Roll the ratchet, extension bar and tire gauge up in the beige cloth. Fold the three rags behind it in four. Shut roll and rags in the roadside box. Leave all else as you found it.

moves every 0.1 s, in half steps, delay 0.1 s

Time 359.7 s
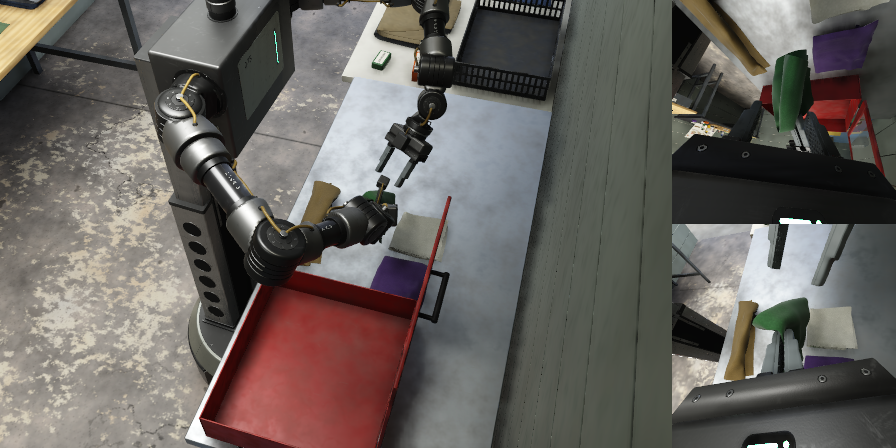C550 R517831539506564577600500492004e466761451 L525825556451576458565500424060e555746644

L472532479e496520476
L474532480
L474532482
L477532482
L481530484
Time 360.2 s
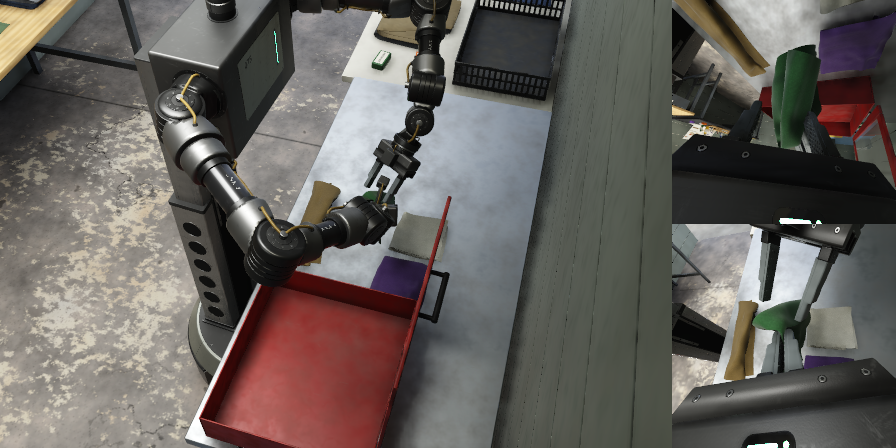C550 R517831539506564577600500492004e466761451 L518833551451576458565500424060e554752637

L485524487
L491516491
L494508495
hold
hold
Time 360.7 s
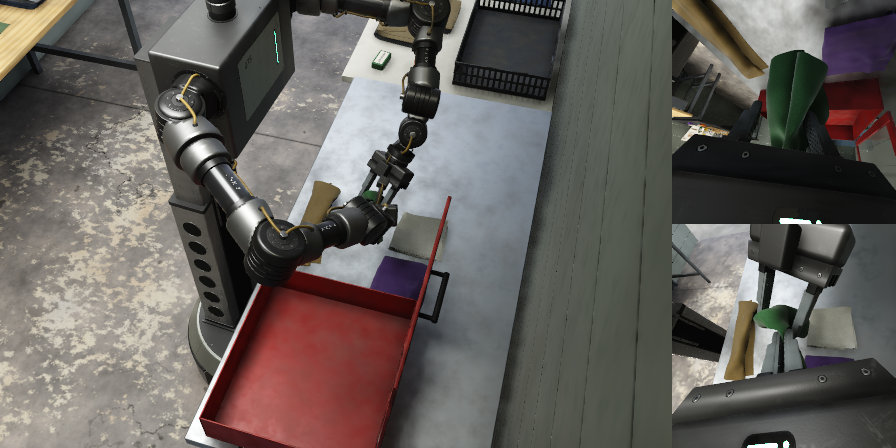C550 R517831539506564577600500492004e466761451 L515839548451576458565500424060e553757633

hold
hold
hold
hold
hold
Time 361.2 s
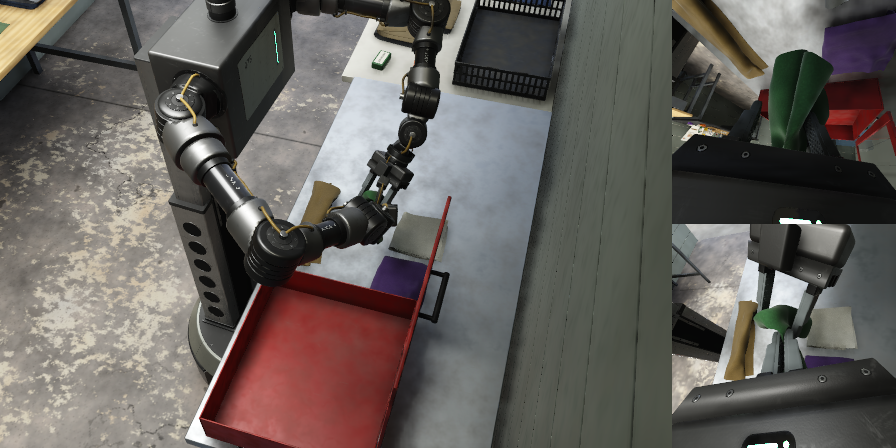C550 R517831539506564577600500492004e466761451 L515839548451576458565500424060e553757633

hold
hold
hold
L500500500500500500494
L502500498
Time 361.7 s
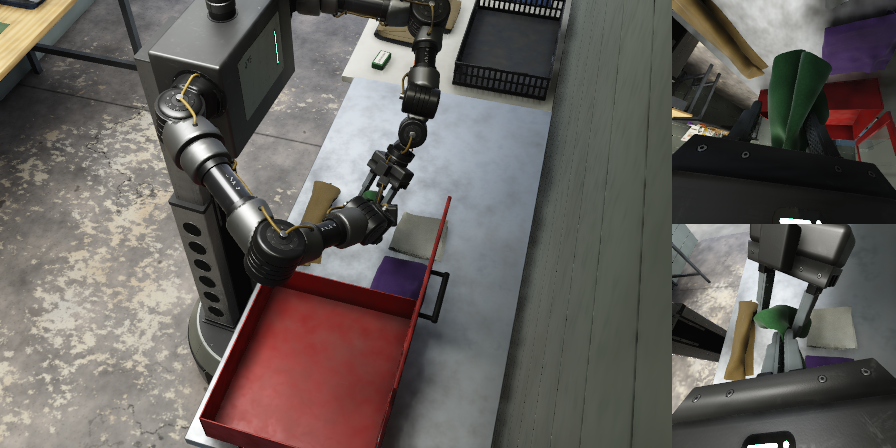C550 R517831539506564577600500492004e466761451 L515839548451576458565500424060e553757633

L502500496500500500494
L502500496500500500494
L504500496
L505500494500500500494
L505500494
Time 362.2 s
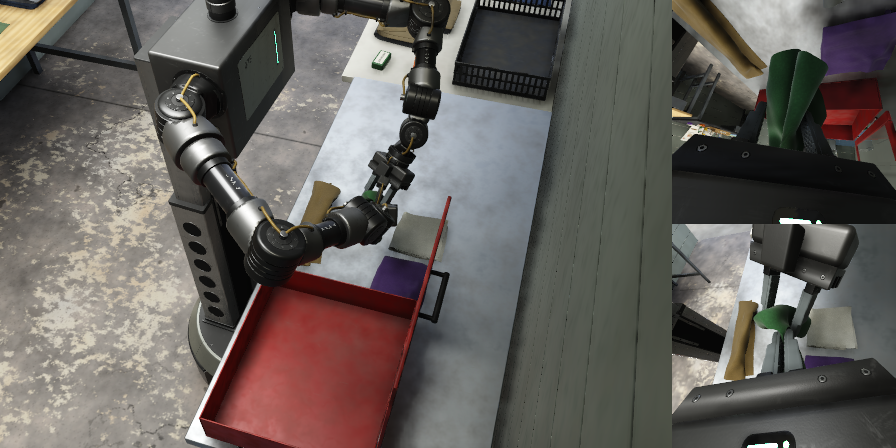C550 R517831539506564577600500492004e466761451 L516839547451576458565500424048e553757633

L505500494500500500494
L504500496
L502500496500500500494
L502500496
L505500494500500500494
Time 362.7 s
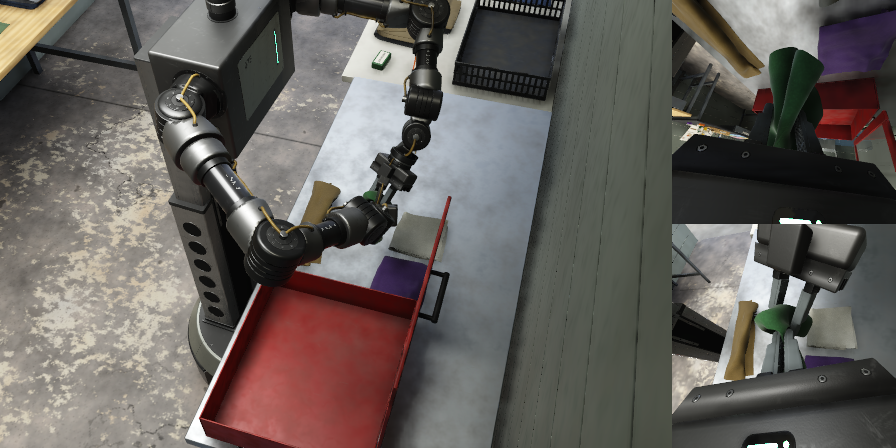C550 R517831539506564577600500492004e466761451 L517839545451576458566500424030e553757632

hold
L502500498500500500494
hold
L500498500500500498494
hold
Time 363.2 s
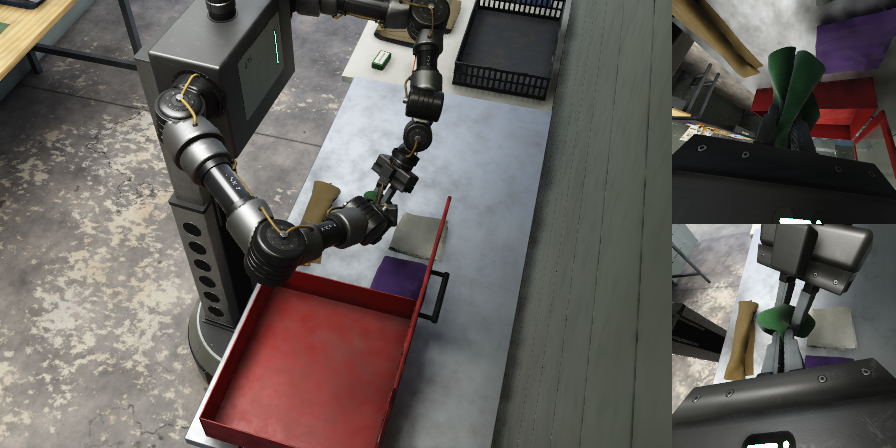C550 R517831539506564577600500492004e466761451 L518839545451576458566500424018e553757631

L500500500500500500496
hold
L498500502500500500497
hold
R502498500498500500510 L498500502
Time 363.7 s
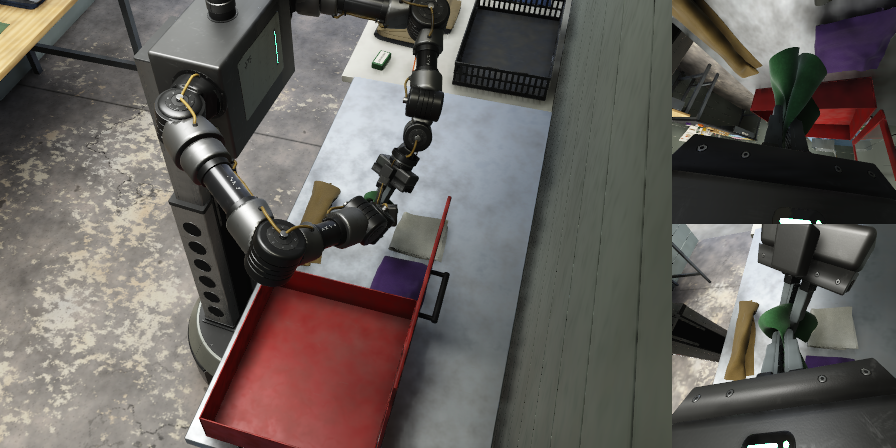C550 R517831539505564577600501493004e466761451 L518839544452577458566500425006e553756631

R502498498498500500507
L498500502500502500497
L500500500500500500504
hold
hold
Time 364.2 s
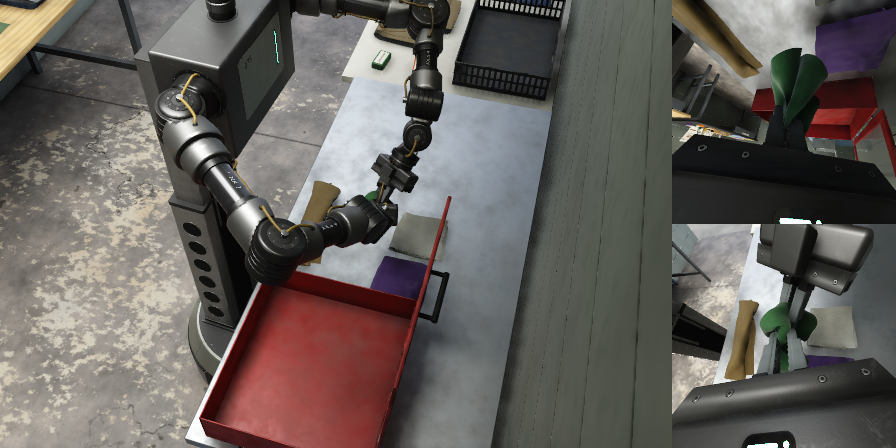C550 R517831539505565576600501493011e466760451 L518839545452577458565500424005e553756631

R500498500500500498520
R498496496
R499488488500500500532
R498474474
R498472472502506500510
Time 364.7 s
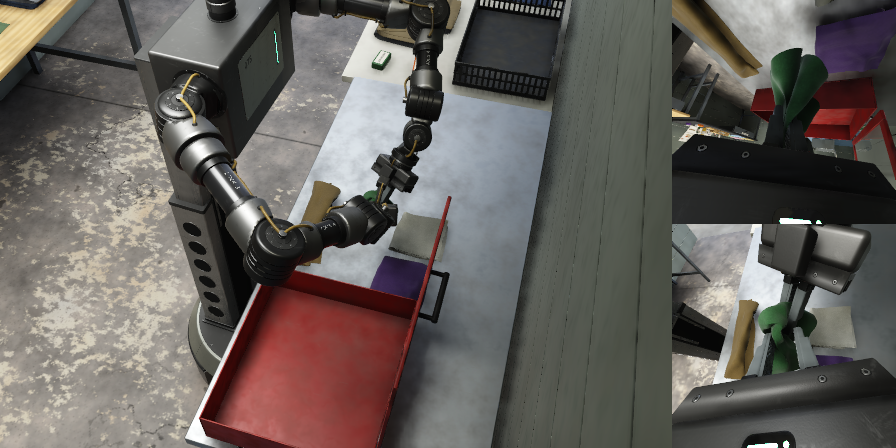C550 R517830538506565576600500493035e465760450 L518839545452577458566500425005e553756631

R498484476504516498500
R495494484508524497500
R493496487510528495500
R491498489510530495500
R489498491508530495500
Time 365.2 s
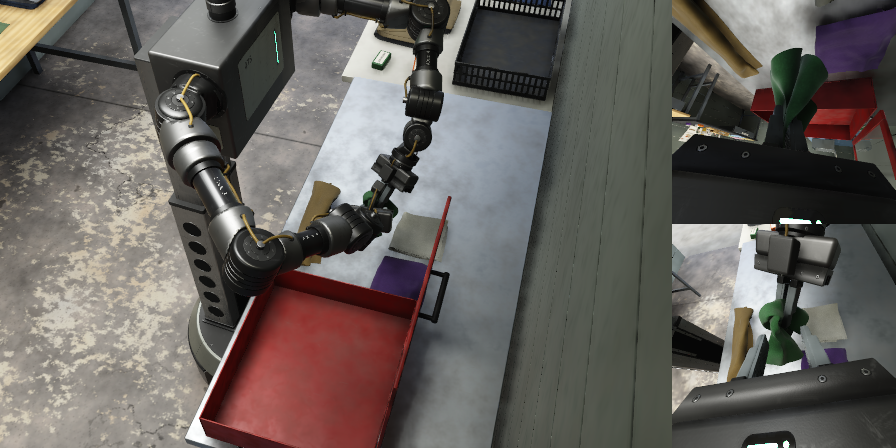C550 R516826532519560577597499478045e455761444 L518839545452577458566500425005e553756631

R485498491508530495500
R483498490510530495500
R479500488510530495500e439516485
R477500488508530495500
R475500486508530495500
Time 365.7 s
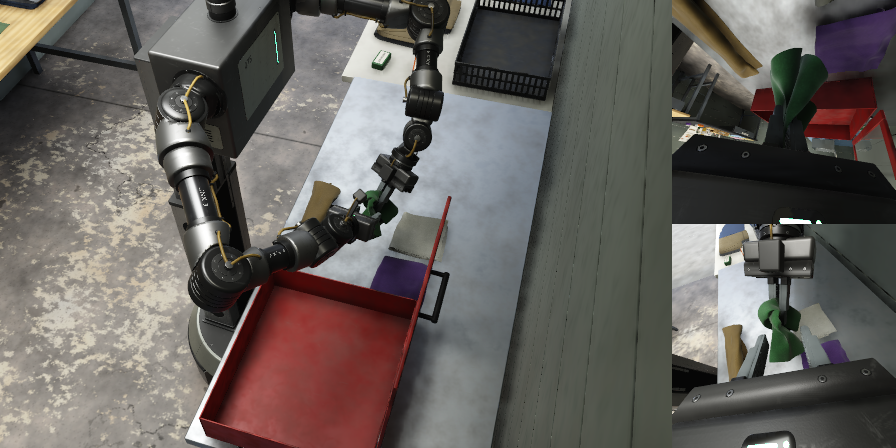C550 R512825529542553574588497452045e439766439 L518839545452577458566500425005e553756631

R473502486510530495500
R471500485510528497500
R473500488508528497500
R477502488506524497500
R483502490506516497500
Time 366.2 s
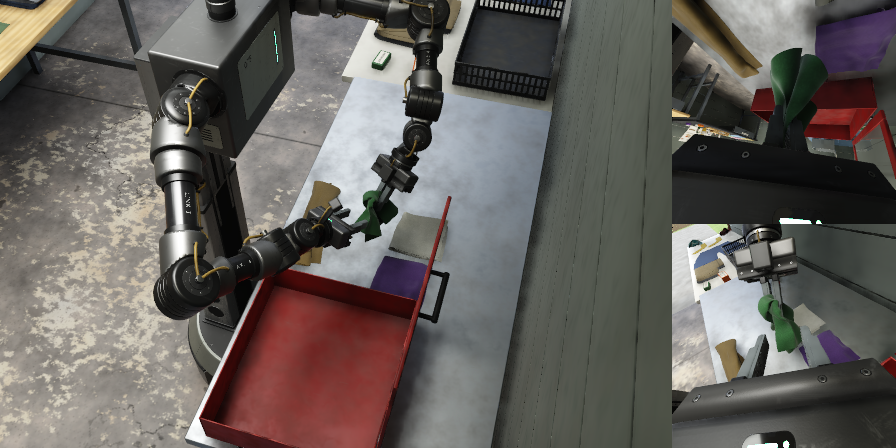C550 R505825526563545564572499430045e423771437 L518839544452577458566500425005e553756631

R489502493504510498500
hold
hold
hold
R502502502502498496500 L503490506496500504500
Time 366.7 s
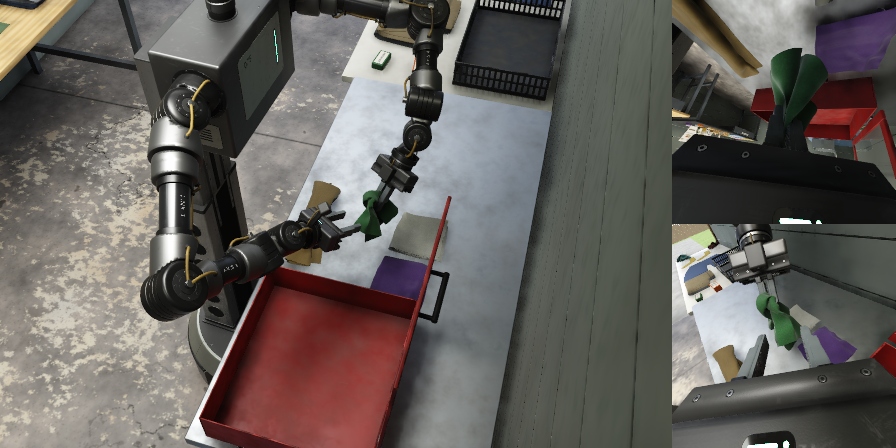C550 R503826524568543559565500424045e418772437 L518839544452577458566500425005e553756631

R502504502505496494500 L507478513493498505500
R502506502507494495500 L511468517491494509500
R504508500507494493497 L514460521489492511500
R504508500509494491500 L516458523487494513500
R502510500509492491500 L518456524487494513500e503492560
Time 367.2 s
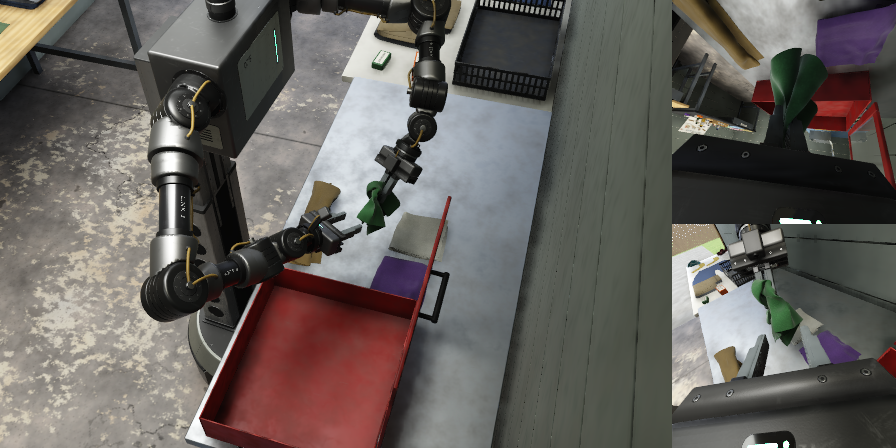C550 R503827524568537563568500427045e418774438 L520833548449571452568499427005e554756639

R502510500509492493500 L518456522487492513500e503492554
R502508498509492493500 L516456522487492511500
R502508498511494491500 L516458522487492511500
R504508498509494491500 L516456522487494513500
R504510500509494493500 L516458523487494513500
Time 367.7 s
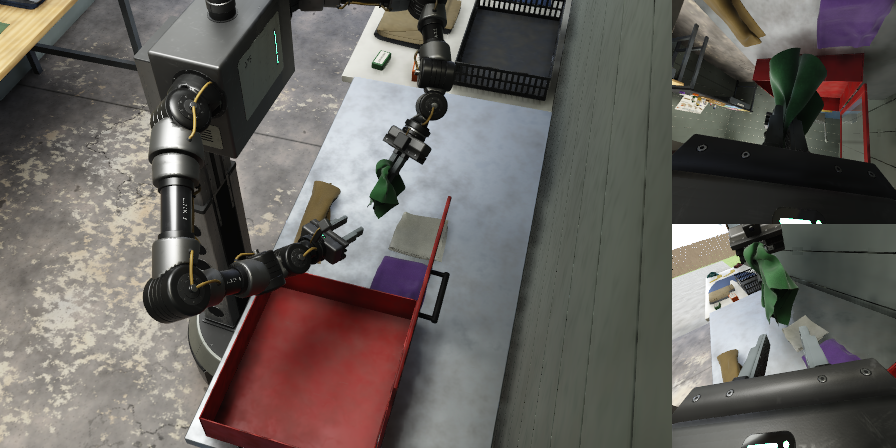C550 R504829524566526571573501432042e418777439 L525821553446559440573498432005e555755655

R502508500509492493500 L518456524487492513500
R502508500509492491500 L518456524487492511500
R502508498509494491497 L518458522487494511500
R502508498509494493497 L516460520489494511500
R500508498507494493497 L514464519489494511500
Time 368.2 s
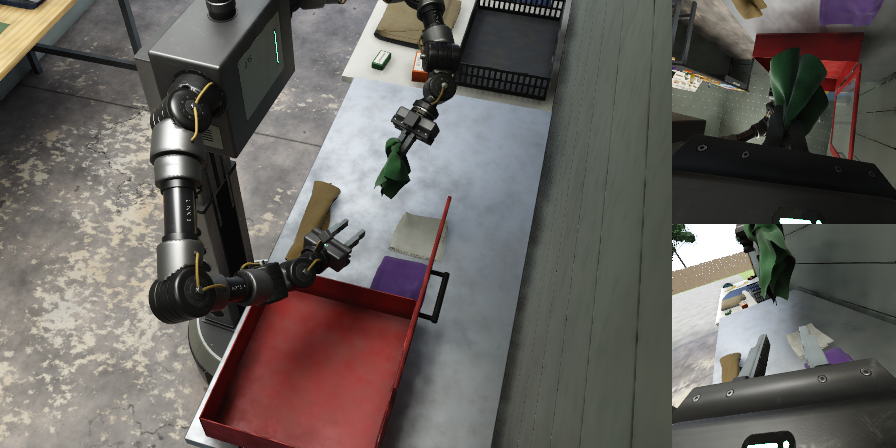C550 R505832524563515576577500436042e420781441 L529810560444546431577499437005e553756668

R502506498507496495500 L511470515491496509500
R502504500504496496500 L509480511493496505500
L503490506
hold
hold
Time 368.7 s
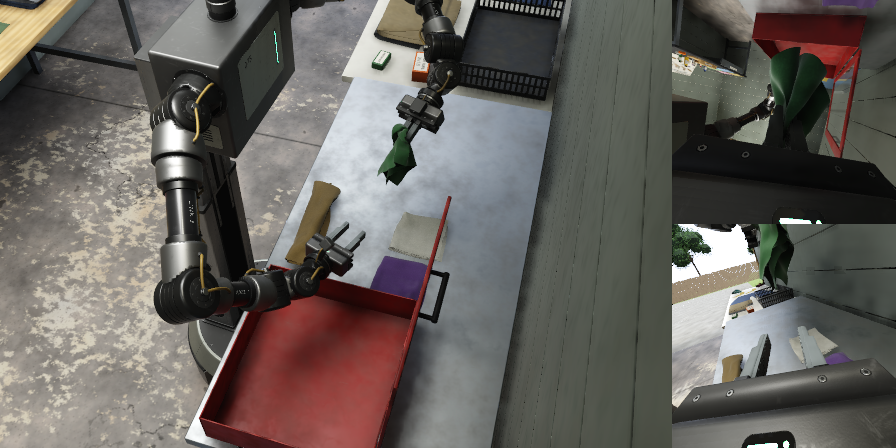C550 R505833524560509579580500440039e421784442 L532803563444538426580500440005e551757675

hold
hold
hold
hold
hold
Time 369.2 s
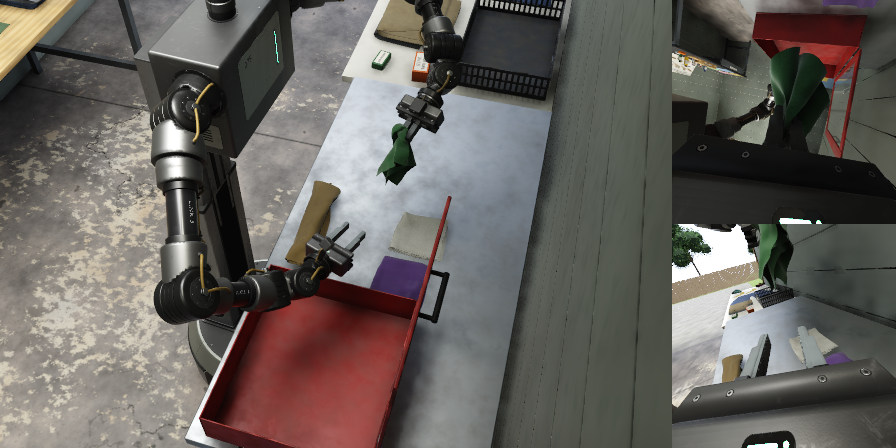C550 R505833523560509579580500440039e421784442 L532803563444538426580500440005e551757675

R505492510504498504500
R510484525507496511496
R517474540511492515500
R520468546512490519493e540494504 L502500500
R522464550514490521500e544494506
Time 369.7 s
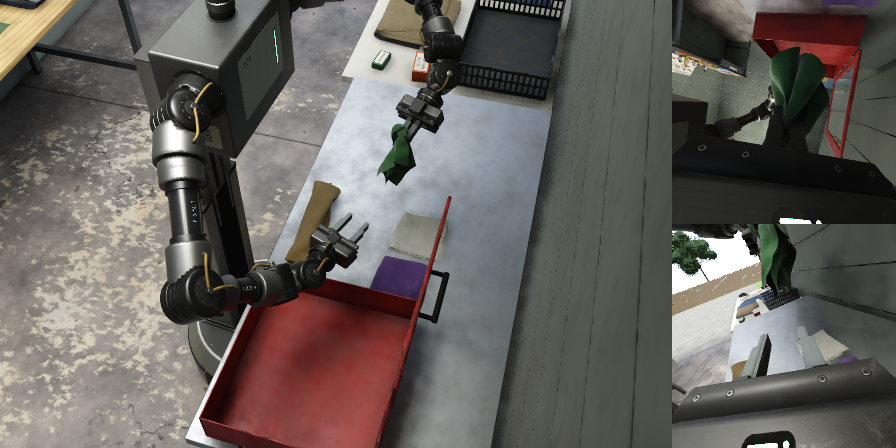C550 R508829529556509582582510443032e424784442 L532803563444538426580500440005e551757675

R522464550514490519497e543498508
R522464550514490519500
R520466548514490519500
R520466546512492519500
R518468542511492517497
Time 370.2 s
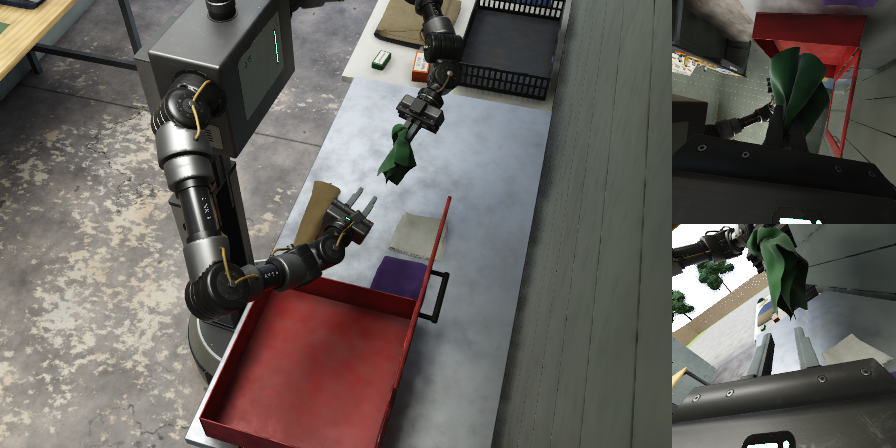C550 R514820542547507588582532453029e436784445 L532803563444538426580500440005e551757675

R515474533509494513500
R508484523507494511500
R503492510
hold
R500500500
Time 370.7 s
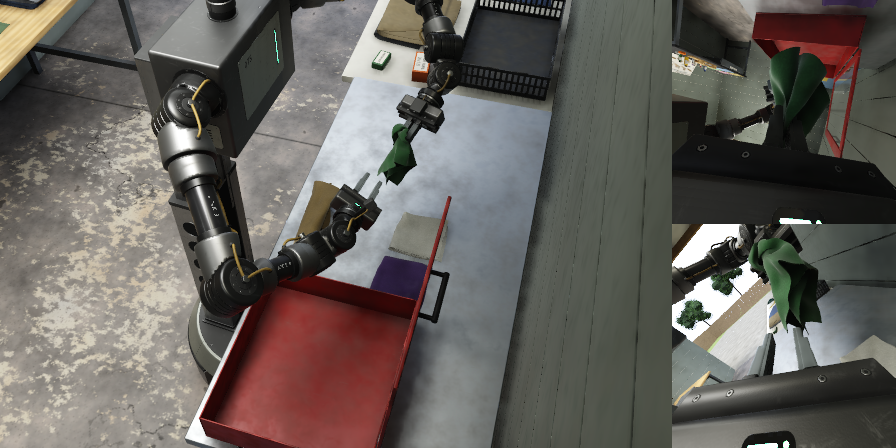C550 R517815549542506590581542459026e443784447 L532803563444538426580500440005e551757675

hold
hold
hold
R503500508
R507500517
R510500525
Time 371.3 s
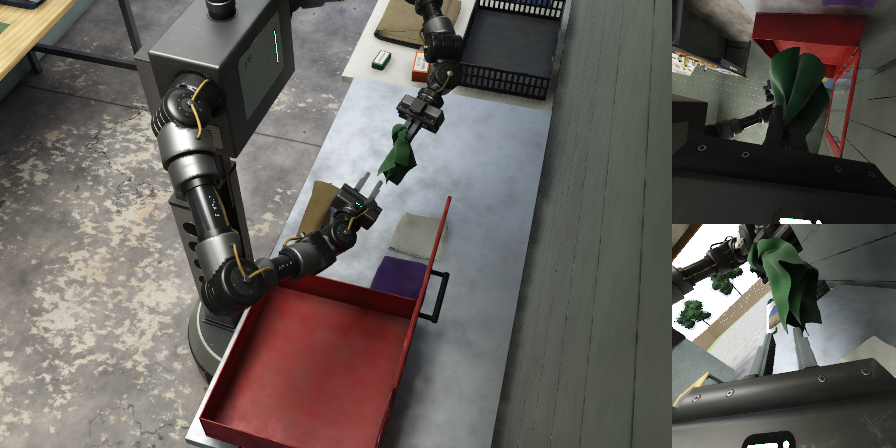C550 R517815550542506590581542459026e443785447 L532803563444538426580500440005e551757675

R513500529
R513500531
R511500529
R510500521
R507498515
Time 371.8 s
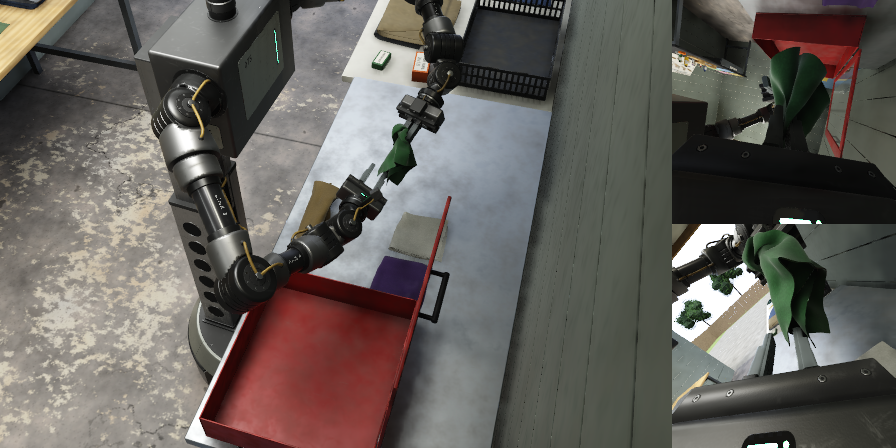C550 R521815557542506590581542459026e448788451 L532803563444538426580500440005e551757675

hold
R500500502
hold
R500500500500500500493
hold
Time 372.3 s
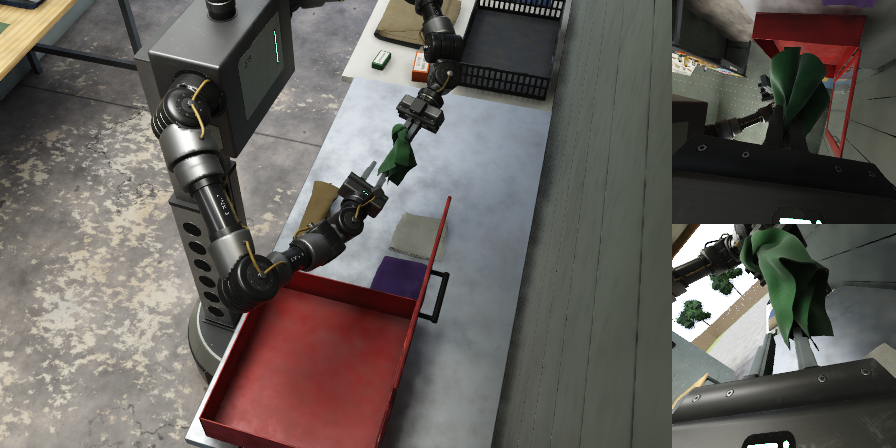C550 R521815558542506590581542459026e450788452 L532803563444538426580500440005e551757675

hold
hold
R500500502500500500494
hold
hold
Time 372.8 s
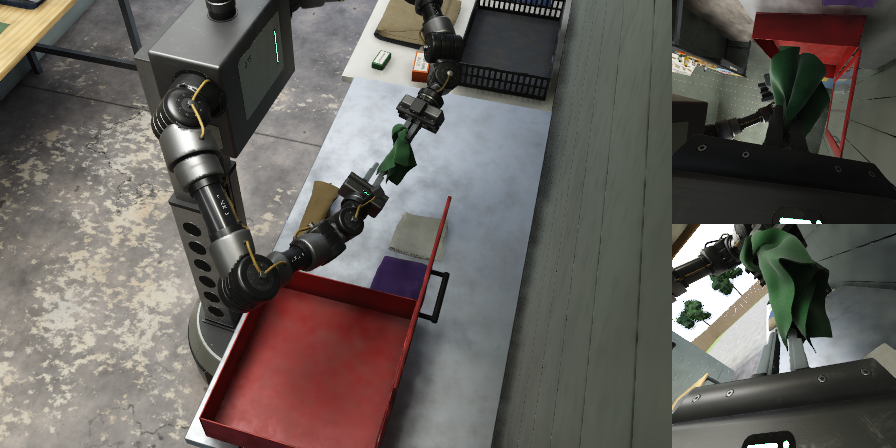C550 R521815559542506590581542459013e450788452 L532803563444538426580500440005e551757675

hold
R500500500500500500495
hold
hold
hold
R500500502500500500497
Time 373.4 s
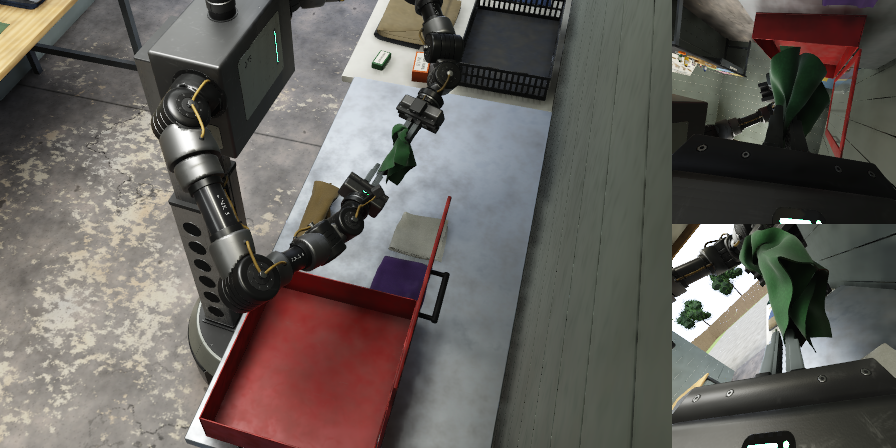C550 R521815559542506590581542459006e450788452 L532803563444538426580500440005e551757675

hold
hold
hold
R498498500500500500497
hold
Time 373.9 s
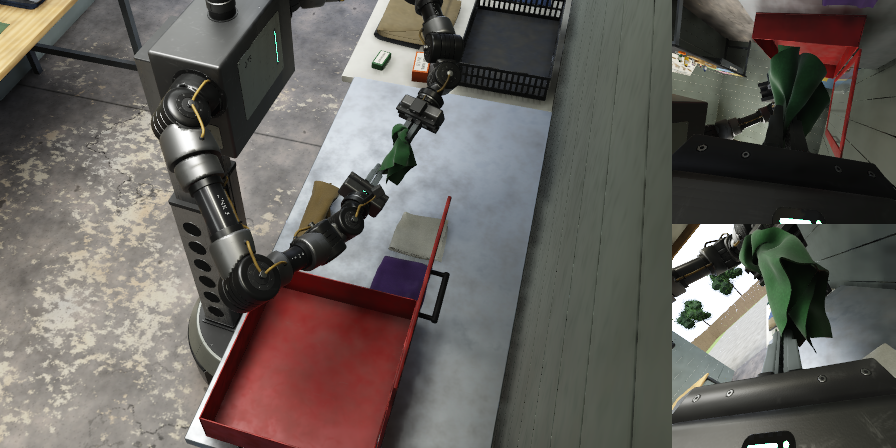C550 R521816559542506590581542459002e450789452 L532803563444538426580500440005e551757675

R500500500
R500500500500500500504
R500500500
hold
hold
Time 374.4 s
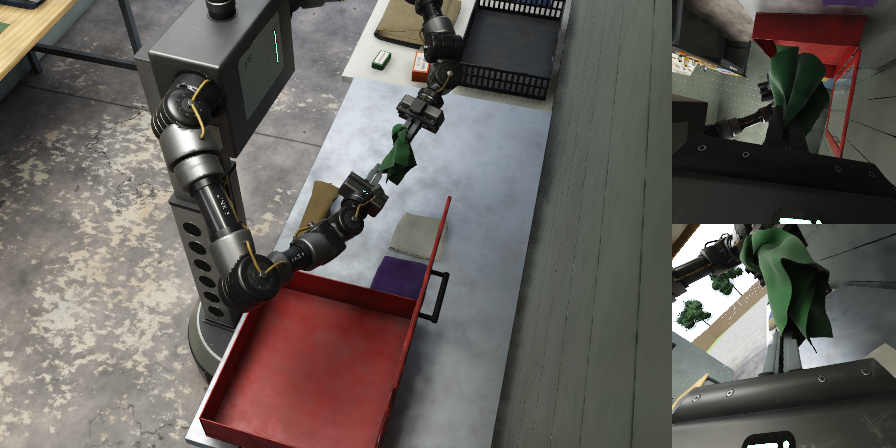C550 R521815559542506590581542459002e450788452 L532803563444538426580500440005e551757675

hold
R499484506494500497500 L501488512
R501468514486500497500 L504476524500498500500
R504450524480498496500e537448493 L505464539500496500500
R503442532474496496500 L506458549500494500500
R505438535470496495500 L505456553
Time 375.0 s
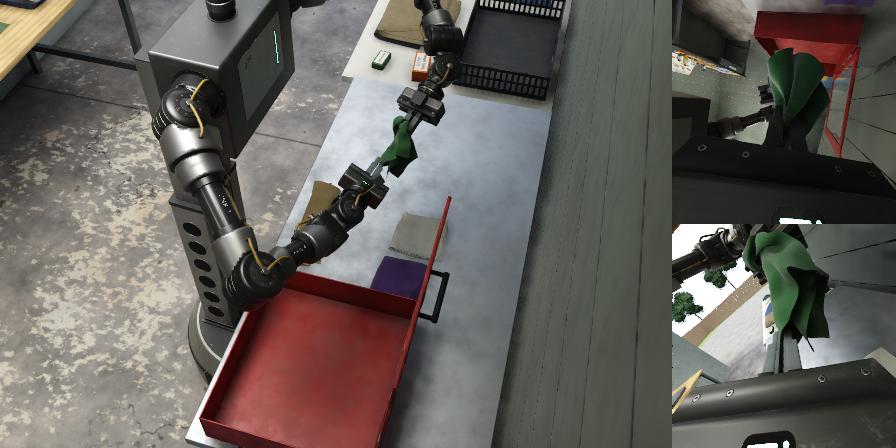C550 R522809561542512590582537457002e454783451 L533799567445538425581500441005e550754680

R505438535470496495500 L508458551500496502500
R505440533472496496500 L508462549500494502500e479474552
R505444533472496498500 L506468549500494500500
R503446532472494498500 L506470549
R503448534472492498500 L508474549502496498500
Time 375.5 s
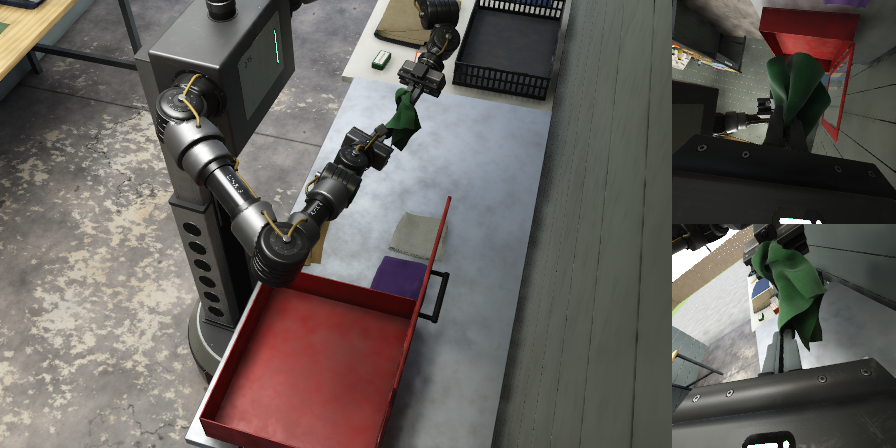C550 R523794570540534585585523452002e470764454 L534788581449537423583500445005e544748695

R505448537472490498500 L508478549502496498500
R505450537474490498500 L508480547502494498500
R505452535474490498500e547390558 L508480547502494498500
R503454534474490498500 L508484547504494498500
R503456534474490498500 L508488545504496498500
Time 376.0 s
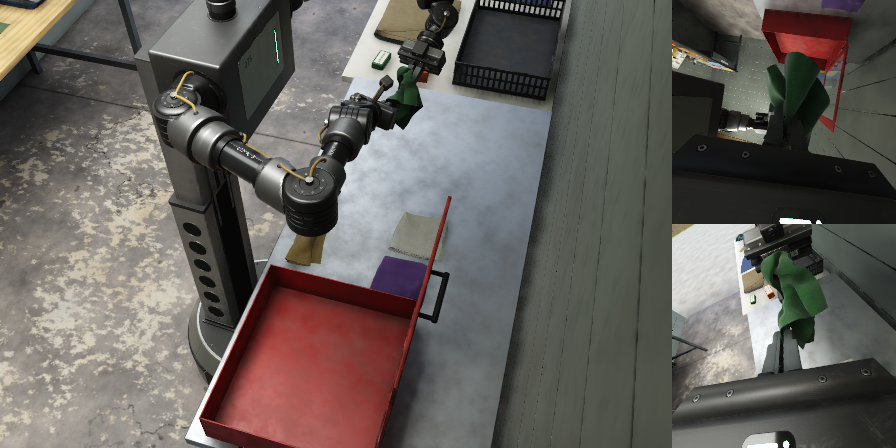C550 R525781580534553577589509455002e485737466 L536782593452538421586499448005e536744706

R503462532478490500500 L506490541504496498500
R504470524482492500500 L505496533
R501478516488494499500 L506498523504498498510
R500486504494496499500 L505502510504498498503
R498490496498498502500 L504504502504498498513
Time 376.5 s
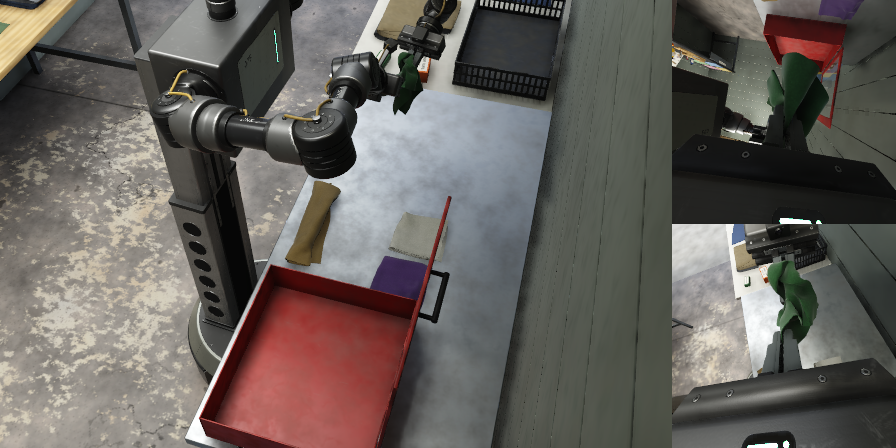C550 R527773588530567568592500460002e491718480 L537779602455540420587500451005e531743713

R497490492498500502500 L506506503
R496494496496500502500 L504502502504500498519
R498496500 L501504506504500498500
R500494502496500502500 L501506510502500498513
R500492500492498503500 L506512521
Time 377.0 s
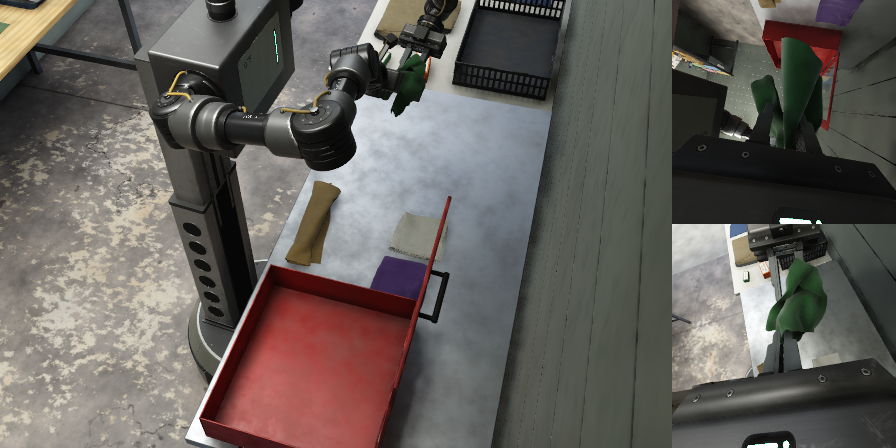C550 R526771587529569566592500460002e491715481 L538780603456542421587500451030e530742713

R500490500490498505500 L513518535498498500500
R500490500490498503500 L516524550496498502500
R500488502492498503500 L517528556496498504500
R500490504492496503500 L517534558496498502500
R502492502492496503500 L518538552496496502500
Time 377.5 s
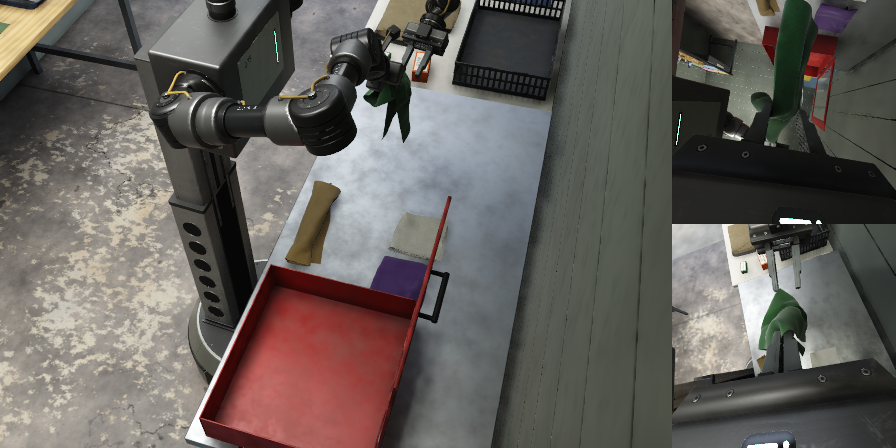C550 R526769587525575561592500462002e490709486 L541785613457540419588500453035e526744718

R502492502492498503500 L514546543494496503500
R500494502494498503500 L509554533492496505500
R500494502494498501500 L504560522490496505500e496518504
R500494502494496501500 L501564516488496505500
R500496502 L499564510488496505500
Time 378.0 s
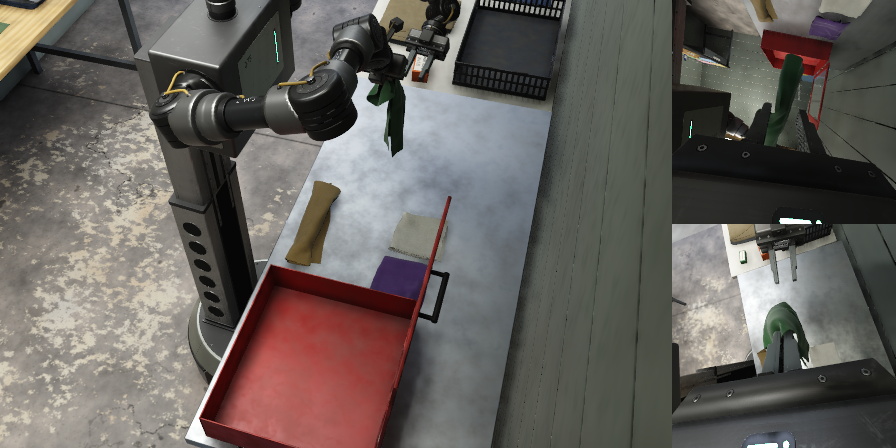C550 R526767588522580556593500464002e491704490 L545798624458533415590500456035e522749722

R502498502496498502500 L497566510490494505500
L495566508490496505500
R500498502496498500500 L495568506490496505500
R500496502498498500500 L496564504492496503500
R500498500498498502500 L496556504494496503500
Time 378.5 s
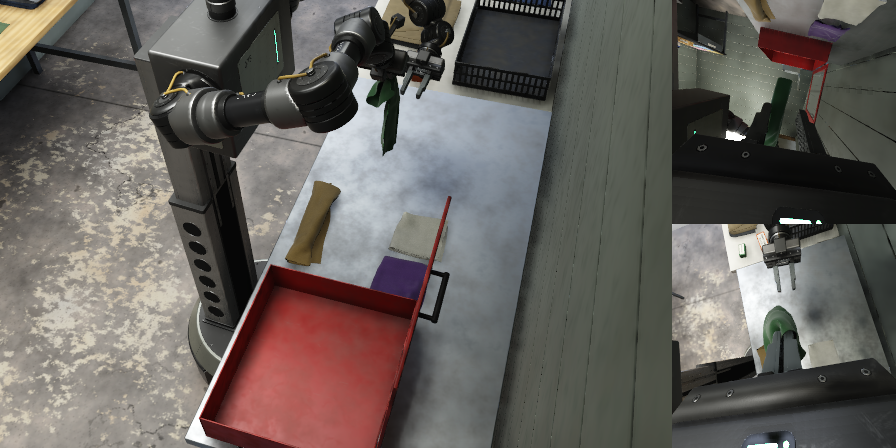C550 R527766589519582554594500466002e491702493 L544815626460522411591500459035e523757720

R500500500 L496542502494498503500
L496530500496498502500
L498516500
hold
hold
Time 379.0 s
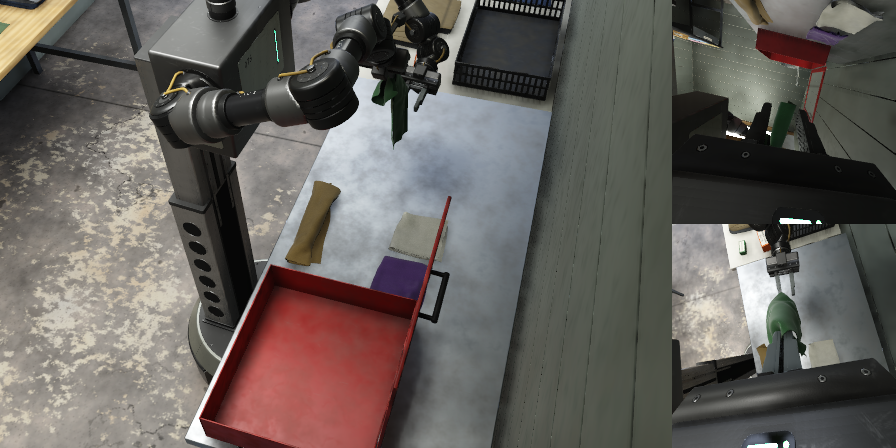C550 R527766589518583553594500467002e491702494 L543826627461517409592500460035e524764717

hold
hold
hold
hold
hold
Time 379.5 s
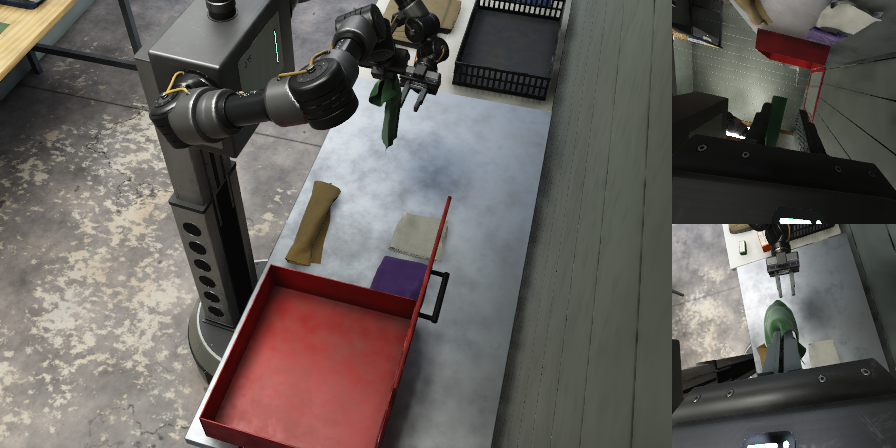C550 R527766589518583553594500467002e491702494 L543826627461517409592500461035e524764717

hold
hold
hold
hold
hold
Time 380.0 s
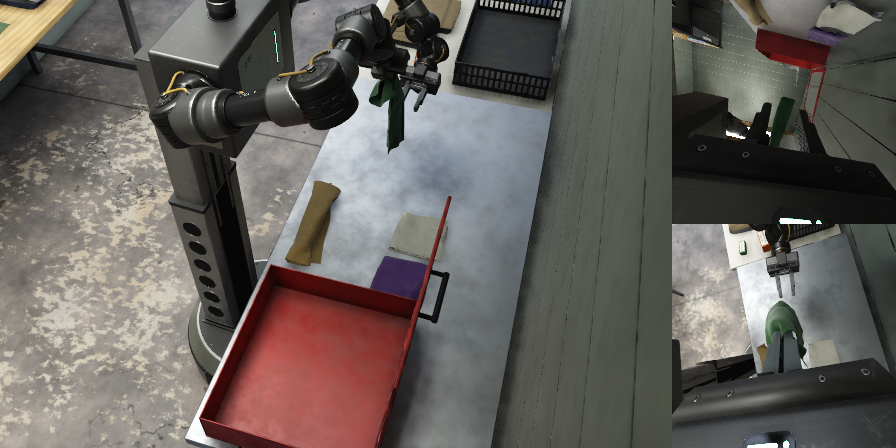C550 R527766589518583553594500467002e491702494 L543826627461517409592500461035e524764717

hold
hold
hold
hold
hold
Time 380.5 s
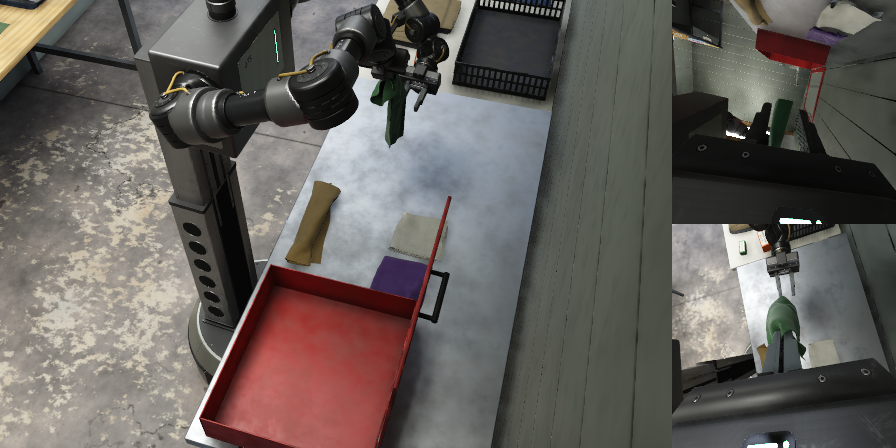C550 R527766589518583553594500467002e491702494 L543826627461517409592500461035e524764717

hold
hold
hold
hold
hold
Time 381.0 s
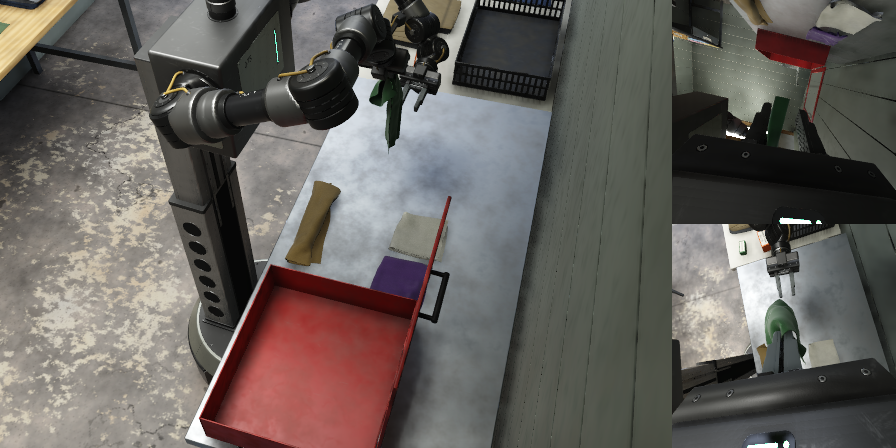C550 R527766589518583553594500467002e491702494 L543826627461517409592500461035e524764717

hold
hold
hold
hold
hold
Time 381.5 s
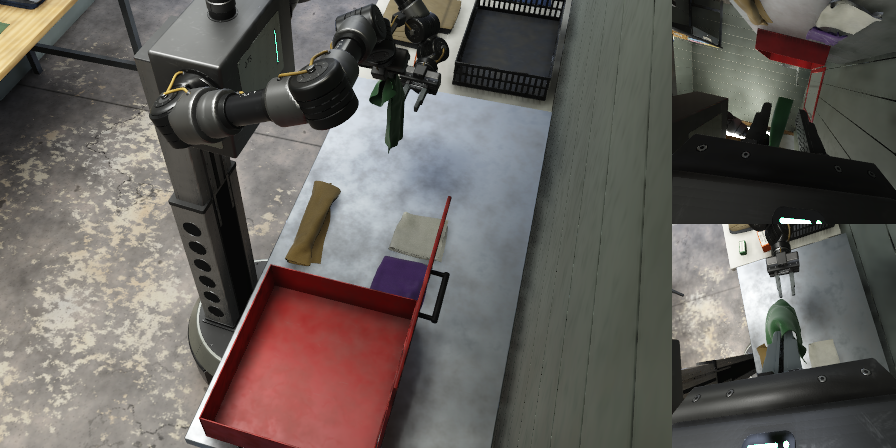C550 R527766589518583553594500467002e491702494 L543826627461517409592500461035e524764717

hold
hold
hold
hold
hold
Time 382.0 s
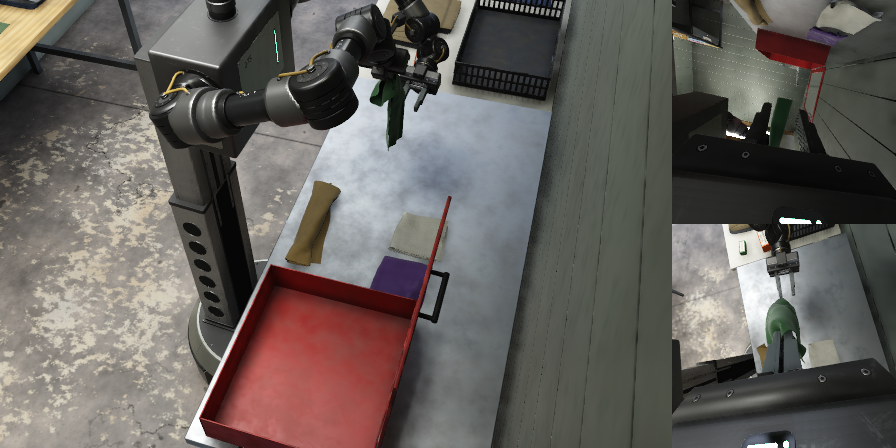C550 R527766589518583553594500467002e491702494 L543826627461517409592500461035e524764717

hold
hold
hold
hold
hold
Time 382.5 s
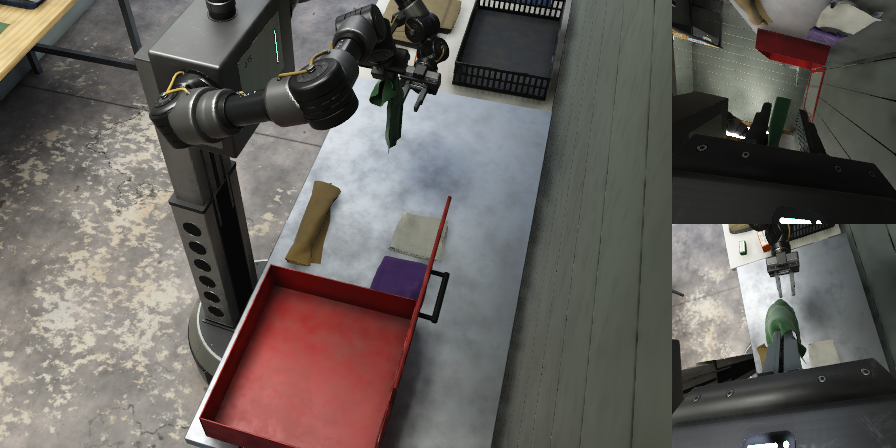C550 R527766589518583553594500467002e491702494 L543826627461517409592500461035e524764717

hold
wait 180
Re504506500
Re510520499
Re514530497
R498502496496498504500
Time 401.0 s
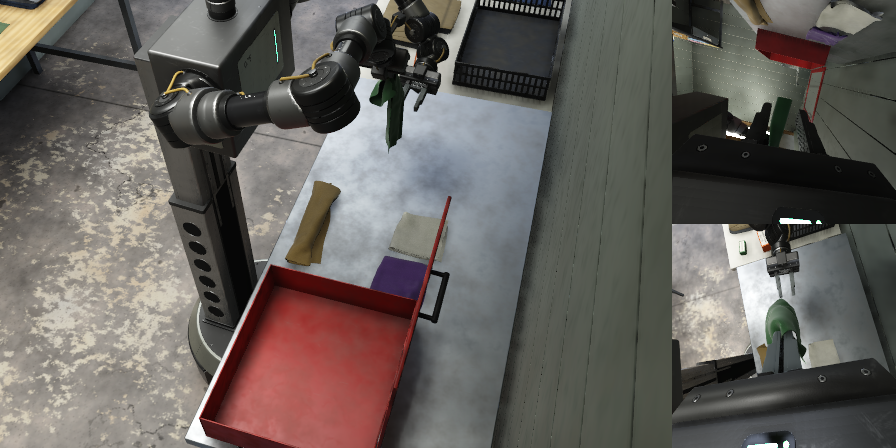C550 R527766589518583553594500467002e492703493 L543826627461517409592500461035e524764717

R497504494493496509500
R491508493489494515500
R487512491486492521500
R489514491484490525500
R489514489484492527500
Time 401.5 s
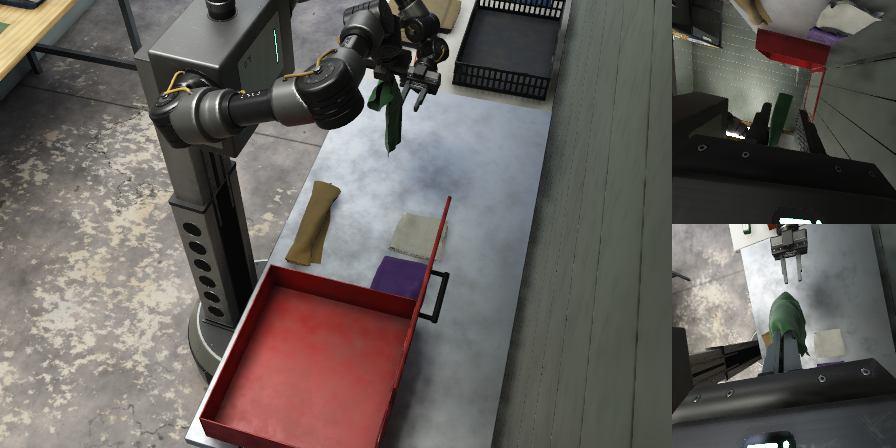C550 R525768587505589546595510471002e494704497 L543826627461517409592500461035e524764717

R489514487482492524500
R491514485480492520500
R491516485477496516500
R491516485473500514500
R491516483471500511500
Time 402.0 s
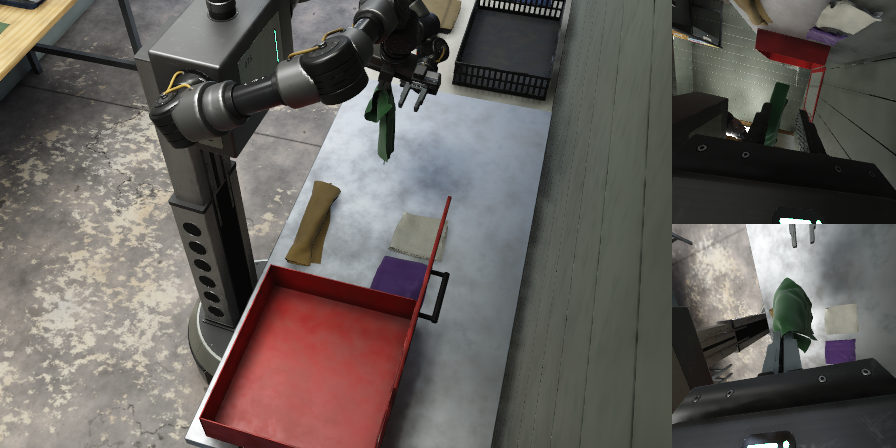C550 R522772583485594529593524473002e496701509 L543826627461517409592500461035e524764717

R493518483469498509500
R495518486469500505500
R497514488472500500500e497492562
R497512488473498492500e495496552
R497514488473496488500e492490549
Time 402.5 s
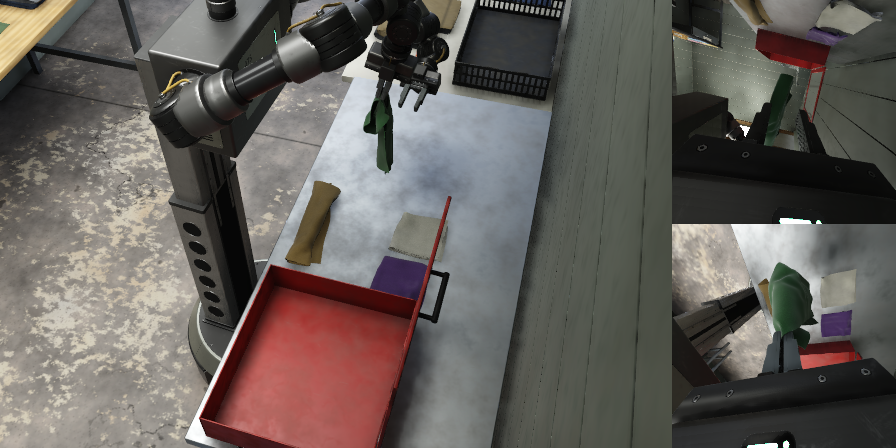C550 R521777580480598504592520467002e495696527 L543826627461517409592500461035e524764717

R497512490473498486500e488486547 L498498498
R497510494475498486500e492494543
R496506496483498488500e498500528
hold
hold
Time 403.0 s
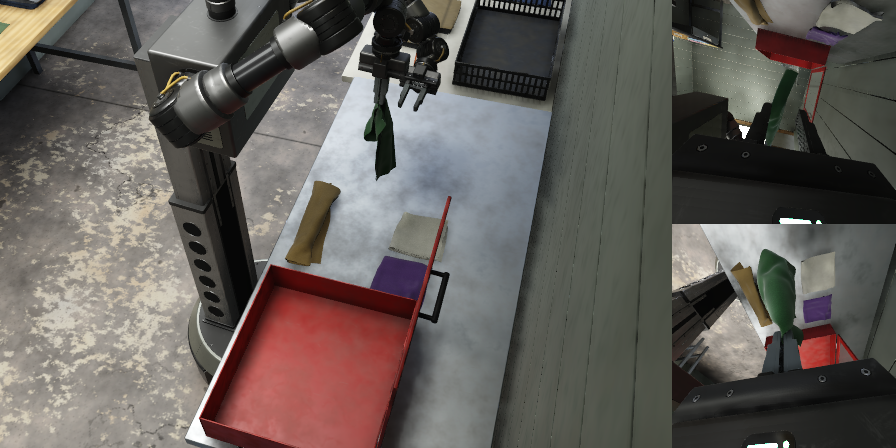C550 R521779578491598484594503467002e494695538 L543826627461517409592500461035e524764717

hold
hold
hold
R498500502
hold
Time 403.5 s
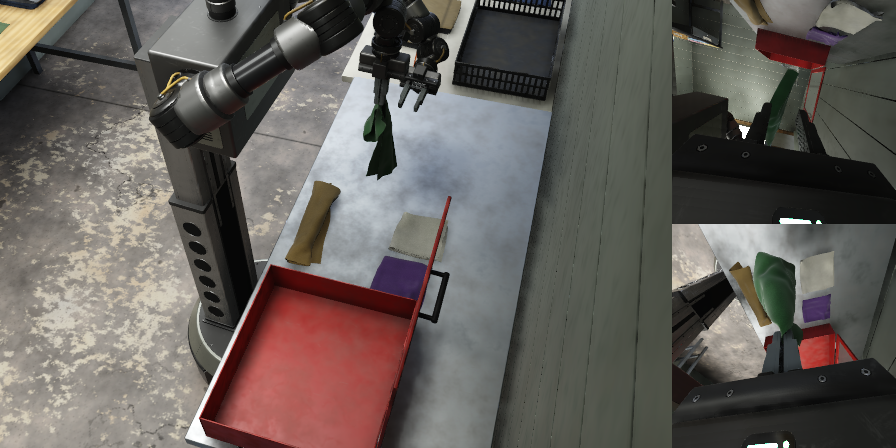C550 R521779578491598484594503467002e494695538 L543826627461517409592500461035e524764717

hold
hold
R498500500
hold
hold
